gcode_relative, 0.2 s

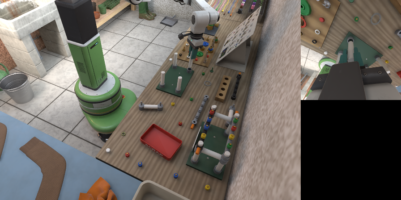R 691 48 138, -1 0 -100, 70 -71 0, 20. Base. Camera 895 -963 837, -29 61 -74, 90 43 1

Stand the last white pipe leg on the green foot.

G91 G1 X0.0 Y1.2 Z-7.7 A0.0 B0.0 C0.0 S14.2
